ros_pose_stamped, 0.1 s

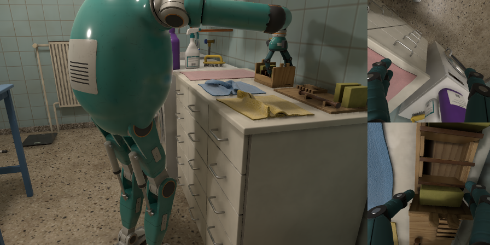R 519 -404 937, 1 0 -100, 88 -47 1, 89, tips 0 -34 145, 12 72 146, -12 72 146. L 400 272 1030, 14 0 -99, 0 100 0, 126, tips 0 75 145, 12 -74 147, -12 -74 147. Base. Camera -716 -889 1133, 72 61 -34, 64 -77 -1
right_pose: {position: {x: 0.5192, y: -0.4042, z: 0.9375}, orientation: {x: 0.858, y: 0.514, z: 0.003, w: 0.005}}
right_gripper: {position: 0.0890}
right_thumb: {thumb_x: 0.0000, thumb_y: -0.0341, thumb_z: 0.1450}
right_index: {index_x: 0.0115, index_y: 0.0719, index_z: 0.1461}
right_middle: {middle_x: -0.0115, middle_y: 0.0721, middle_z: 0.1455}
left_pose: {position: {x: 0.3998, y: 0.2721, z: 1.0303}, orientation: {x: -0.002, y: 0.997, z: 0.001, w: 0.071}}
left_gripper: {position: 0.1261}
left_thumb: {thumb_x: 0.0000, thumb_y: 0.0751, thumb_z: 0.1455}
left_index: {index_x: 0.0115, index_y: -0.0740, index_z: 0.1466}
left_middle: {middle_x: -0.0115, middle_y: -0.0740, middle_z: 0.1466}
base: {forward: 0.0000, left: 0.0000, turn_left: 0.000}

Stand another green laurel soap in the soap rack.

right_pose: {position: {x: 0.5192, y: -0.4041, z: 0.9376}, orientation: {x: 0.858, y: 0.514, z: 0.003, w: 0.005}}
right_gripper: {position: 0.0853}
right_thumb: {thumb_x: 0.0000, thumb_y: -0.0331, thumb_z: 0.1450}
right_index: {index_x: 0.0115, index_y: 0.0695, index_z: 0.1465}
right_middle: {middle_x: -0.0115, middle_y: 0.0711, middle_z: 0.1461}
left_pose: {position: {x: 0.3998, y: 0.2722, z: 1.0304}, orientation: {x: -0.002, y: 0.997, z: 0.001, w: 0.071}}
